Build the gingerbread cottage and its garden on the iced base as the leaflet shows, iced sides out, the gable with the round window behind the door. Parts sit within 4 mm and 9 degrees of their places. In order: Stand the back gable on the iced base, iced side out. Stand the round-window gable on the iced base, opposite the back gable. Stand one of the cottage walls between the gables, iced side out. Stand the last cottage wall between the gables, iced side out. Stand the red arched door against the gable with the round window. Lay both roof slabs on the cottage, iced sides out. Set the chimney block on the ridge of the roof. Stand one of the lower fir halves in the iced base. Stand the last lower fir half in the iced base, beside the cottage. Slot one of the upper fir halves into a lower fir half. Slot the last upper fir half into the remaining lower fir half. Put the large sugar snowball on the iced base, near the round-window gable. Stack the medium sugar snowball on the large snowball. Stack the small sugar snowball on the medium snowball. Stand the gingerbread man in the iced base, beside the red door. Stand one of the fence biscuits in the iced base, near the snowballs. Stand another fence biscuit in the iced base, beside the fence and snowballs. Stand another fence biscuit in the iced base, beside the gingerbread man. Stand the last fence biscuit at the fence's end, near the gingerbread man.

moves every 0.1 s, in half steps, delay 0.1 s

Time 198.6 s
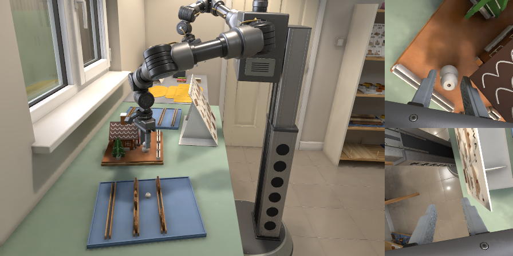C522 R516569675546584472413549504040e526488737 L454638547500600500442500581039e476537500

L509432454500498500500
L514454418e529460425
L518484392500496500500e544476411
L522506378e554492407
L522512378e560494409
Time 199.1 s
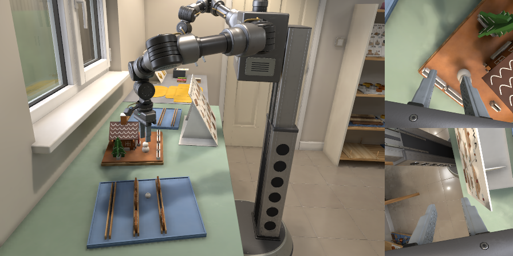C522 R516569675546584472413549504040e525487737 L456626533499600500440500580039e481528485

L522514378500498498500
L520514380500496500500
L520516380500496500500
L522516380500496500497
L522516378500496500497
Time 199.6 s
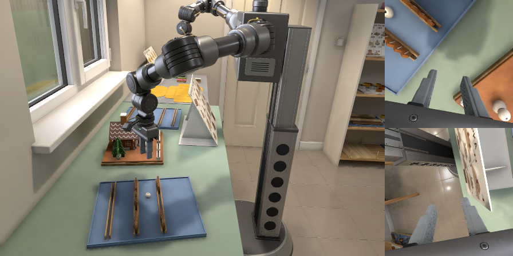C522 R516569675546584472413549504040e526488737 L461629502500600500438500579039e497528465

L522518380500496500500
L520526382e551498461
L518536392498498500500
L512548418498498500500
L509552452
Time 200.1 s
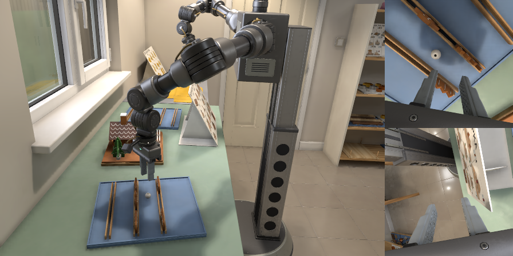C522 R516569675546584472413549504040e526488737 L467635473500600500436500577036e511528454

L502536480
L502516494
L500502500
hold
hold
